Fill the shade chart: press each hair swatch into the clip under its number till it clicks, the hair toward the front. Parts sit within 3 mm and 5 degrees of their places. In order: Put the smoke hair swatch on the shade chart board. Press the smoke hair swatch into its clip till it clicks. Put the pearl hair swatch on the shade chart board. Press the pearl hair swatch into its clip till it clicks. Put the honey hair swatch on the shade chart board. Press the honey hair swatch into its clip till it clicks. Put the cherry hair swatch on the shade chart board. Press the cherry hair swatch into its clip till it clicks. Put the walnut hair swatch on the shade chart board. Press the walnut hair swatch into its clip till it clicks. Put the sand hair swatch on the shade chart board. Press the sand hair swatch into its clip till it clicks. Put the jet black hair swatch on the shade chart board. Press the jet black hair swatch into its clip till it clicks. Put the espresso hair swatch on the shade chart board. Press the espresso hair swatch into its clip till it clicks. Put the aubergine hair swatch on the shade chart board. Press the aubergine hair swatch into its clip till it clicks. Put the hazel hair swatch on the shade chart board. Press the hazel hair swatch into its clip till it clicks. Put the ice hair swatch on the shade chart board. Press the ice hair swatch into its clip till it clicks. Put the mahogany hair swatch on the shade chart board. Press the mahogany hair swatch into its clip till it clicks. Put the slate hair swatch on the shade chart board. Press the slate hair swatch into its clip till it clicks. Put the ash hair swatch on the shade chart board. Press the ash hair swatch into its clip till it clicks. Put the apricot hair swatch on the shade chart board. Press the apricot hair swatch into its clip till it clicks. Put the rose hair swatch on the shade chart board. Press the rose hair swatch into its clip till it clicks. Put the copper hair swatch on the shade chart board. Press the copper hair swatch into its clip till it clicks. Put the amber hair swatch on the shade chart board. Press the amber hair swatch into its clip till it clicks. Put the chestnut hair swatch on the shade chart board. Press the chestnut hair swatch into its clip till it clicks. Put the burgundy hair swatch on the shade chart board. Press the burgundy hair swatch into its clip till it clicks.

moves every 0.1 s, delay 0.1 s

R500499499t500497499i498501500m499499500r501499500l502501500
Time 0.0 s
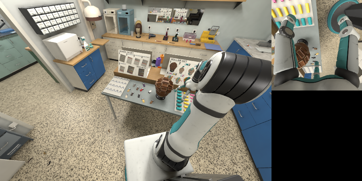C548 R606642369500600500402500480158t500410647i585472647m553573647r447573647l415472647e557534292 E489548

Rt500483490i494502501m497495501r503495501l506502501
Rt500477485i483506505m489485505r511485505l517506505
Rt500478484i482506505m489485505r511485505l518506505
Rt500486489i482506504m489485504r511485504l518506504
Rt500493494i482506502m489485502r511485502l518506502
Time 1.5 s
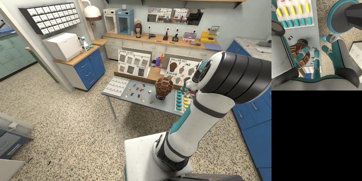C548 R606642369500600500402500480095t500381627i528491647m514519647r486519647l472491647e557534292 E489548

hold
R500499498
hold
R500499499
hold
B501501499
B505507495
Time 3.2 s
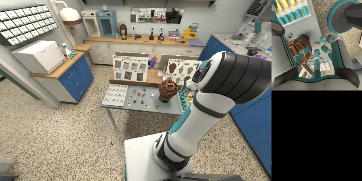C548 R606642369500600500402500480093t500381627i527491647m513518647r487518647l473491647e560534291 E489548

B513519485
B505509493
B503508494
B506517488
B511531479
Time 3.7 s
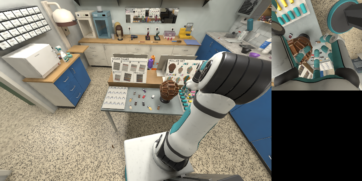C548 R606642369500600500402500480093t500381627i527491647m513518647r487518647l473491647e556534292 E489548

B516542472
B520551466
B522556462
B522557460
B522556461
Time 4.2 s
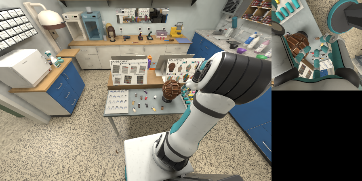C548 R606642369500600500402500480093t500381627i527491647m513518647r487518647l473491647e560534291 E489548

B520552464
B517544468
B513534475
B508523484
B504510493
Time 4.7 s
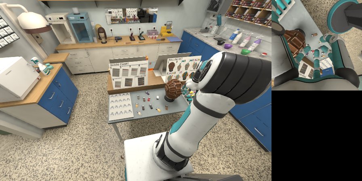C548 R607642369500600500402500480093t500381627i527491647m513518647r487518647l473491647e559534291 E489548

hold
hold
hold
hold
hold
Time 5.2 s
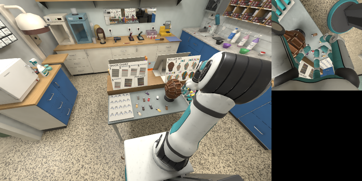C548 R606642369500600500402500480093t500381627i527491647m513518647r487518647l473491647e557534292 E489548

hold
hold
hold
R500495499e500496500
R500488499e500489500
R500484499e500484500
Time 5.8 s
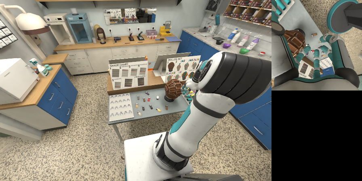C548 R606641369500600500402500480093t500381627i527491647m513518647r487518647l473491647e557535292 E489548

R500486499e500486501
R500493499e500492501
hold
hold
hold
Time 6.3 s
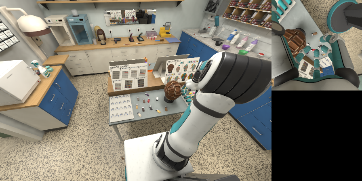C548 R606642369500600500402500480093t500381627i527491647m513518647r487518647l473491647e557534292 E489548

hold
R496500501
R493501503
R491502504
R491503505
R488504507500502500500
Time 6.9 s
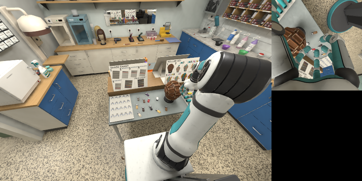C548 R603643370500600500402500480093t500381627i527491647m513518647r487518647l473491647e557534292 E489548

R483505509500504500500
R472509515500508500500
R463512521500512500500
R458515524500515500500
R457516525501517500500
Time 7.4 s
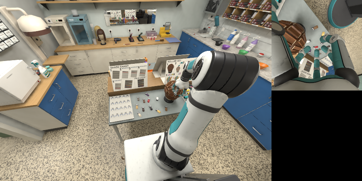C548 R589648379501600499400501495093t500381627i527491647m513518647r487518647l473491647e555535296 E489548

R456517525501519500500
R456517525501521501500
R457518525501522501500
R458519525500523501500
R457520524500523501500
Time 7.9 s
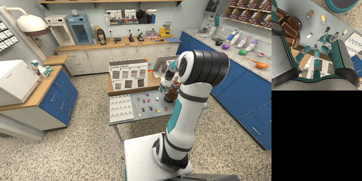C548 R565658393501600500405501532093t500381627i527491647m513518647r487518647l473491647e550539307 E489548

R458521524501524500500
R458521523501524500500
R459522523501524501500
R460524523501524501500
R460526523501524500500
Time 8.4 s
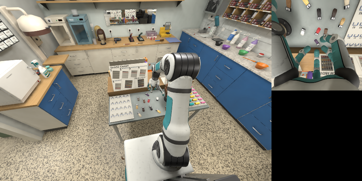C548 R542670406500600500429500570093t500381627i527491647m513518647r487518647l473491647e543547321 E489548

R461528523500523500500
R463530522500522501500
R465532520501521501500
R466534519501520500500
R469538518501519500500
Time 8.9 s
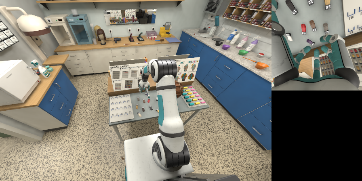C548 R521687418500600499464501593093t500381627i527491647m513518647r487518647l473491647e534562336 E489548

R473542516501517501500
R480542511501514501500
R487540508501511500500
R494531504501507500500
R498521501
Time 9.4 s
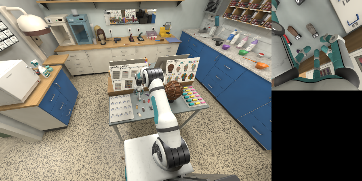C548 R509709424501600499490501600093t500381627i527491647m513518647r487518647l473491647e526581347 E489548

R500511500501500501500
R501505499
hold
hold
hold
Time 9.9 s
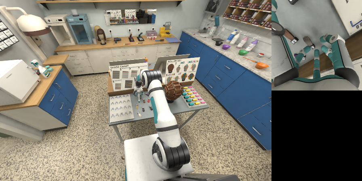C548 R508714425500600500491500600093t500381627i527491647m513518647r487518647l473491647e525585349 E489548

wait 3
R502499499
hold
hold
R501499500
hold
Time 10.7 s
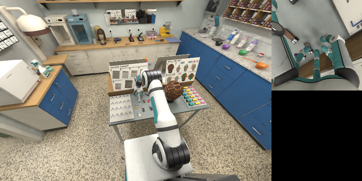C548 R509714425500600500491500600093t500381627i527491647m513518647r487518647l473491647e526585349 E489548

R501496499
R502490499
R508481502500499500500
R516473505500498500500
R526473509500498500500
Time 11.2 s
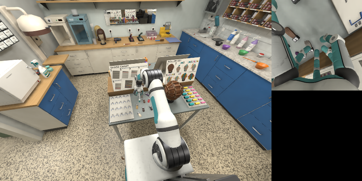C548 R510710425500600500490500600093t500381627i527491647m513518647r487518647l473491647e527583348 E489548

R535479513500497500500
R536489514
R528498510500499500500
R517503506500499500500
R508504502
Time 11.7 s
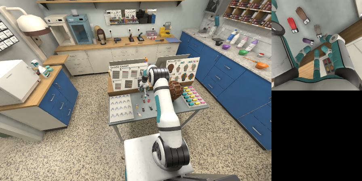C548 R525702432500600500487500599093t500381627i527491647m513518647r487518647l473491647e534581348 E489548

hold
R501500499
hold
hold
R499506496
R498514494
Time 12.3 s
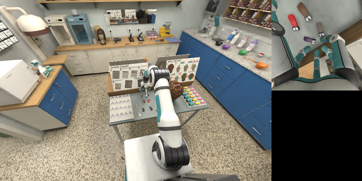C548 R527703433500600500486500599093t500381627i527491647m513518647r487518647l473491647e535582349 E489548

R497522493
R498527494
R499526495500499500500
R500520497
R500513499
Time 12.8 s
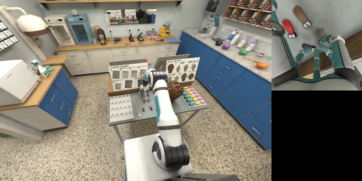C548 R526715430500600499485501599093t500381627i527491647m513518647r487518647l473491647e534588351 E489548

R500508498
R498503495
R496502490
R492501486m503501501
R490501483m506501502
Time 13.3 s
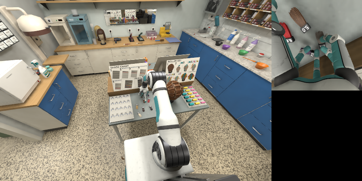C548 R525719428500600500485500599092t500381627i527491647m511518646r487518647l473491647e534589352 E489548

R491501484m508502503
R493500487m510502504
R496495492500502500500m510503504
R499491497500506500500
R498488504500513500500m502503501
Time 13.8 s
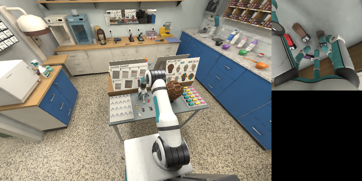C548 R521718422500600500486500599095t500381627i527491647m517518648r487518647l473491647e531584349 E489548

R496489508499519500500m495500499
R495495510499520500500m493498498
R495500510500517500500m494498498
R497501507500510500500
R499500503500504500500m498499499
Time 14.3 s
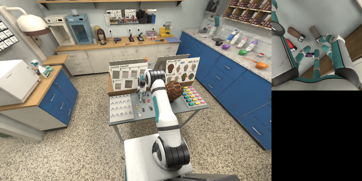C548 R518715426500600500517500599094t500381627i527491647m515519648r487518647l473491647e530586350 E489548

R500500500
R500499500
hold
hold
hold
R498506498
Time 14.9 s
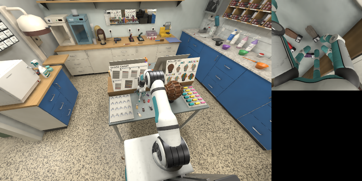C548 R518716428500600499520500598093t500381627i527491647m513518647r487518647l473491647e530587350 E489548

R495512498501499501500
R496513498
R499509499500499500500
hold
hold
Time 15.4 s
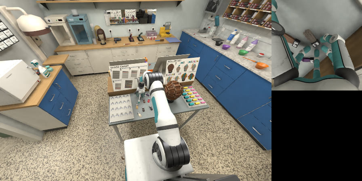C548 R516721427500600500519500598093t500381627i527491647m513518647r487518647l473491647e529591351 E489548

R501499499
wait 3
R501500499
R501501499
R501501500
R500501500
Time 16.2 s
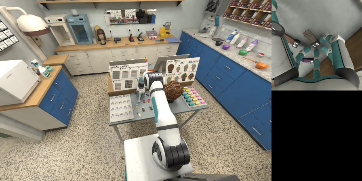C548 R516721427500600500519500598093t500381627i527491647m513518647r487518647l473491647e529591352 E489548

hold
R501500499
R501500499
R501501499
hold
R501501499
R501502499i500500499m500500499l500500499
R501499499r500500499
Ri501501499m500501499
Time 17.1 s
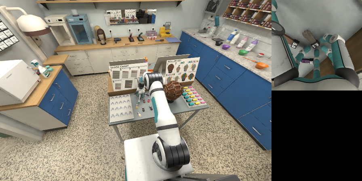C548 R516722428500600500519500598093t500381627i527491647m513518647r487518647l473491647e529592352 E489548

Ri501500500m500501500
hold
Rm500500501r500500501l500500501
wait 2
R501497499
R501496499
hold
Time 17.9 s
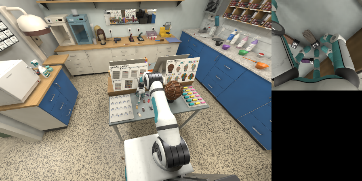C548 R516722427500600500519500598093t500381627i527491646m513518647r487518647l473491647e529592352 E489548

hold
hold
Ri493502501l506502501
Ri489504496l513504495
Ri486504494l514505494
Ri486504493l514505493
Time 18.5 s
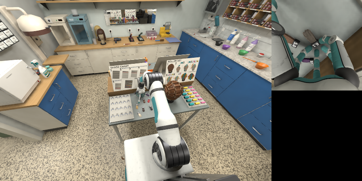C548 R516721427500600500519500598093t500381627i520494645m513518647r487518647l481494645e529591352 E489548

Ri487504492l513504492
Ri487503492l513503492
hold
Ri487500493l513500493
hold
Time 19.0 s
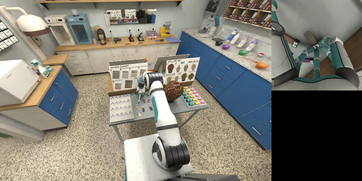C548 R516721427500600500519500598093t500381627i518497642m513518647r487518647l483497643e529591352 E489548

hold
R500494499
R498489498
R491481496500499500500
R483475492500498500500
R470474487500496500500
